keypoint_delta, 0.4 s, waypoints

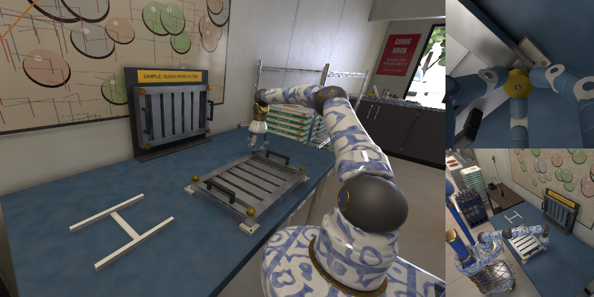R 187 379 915, 0 100 -1, 45 0 89, 22, tips 0 -20 146, 15 9 145, -16 9 146. Base. Camera 1301, 3 39 92, 100 -7 0

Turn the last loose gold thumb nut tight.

R498499500491501532506501469t500507497i494494496m509494496 B500500500
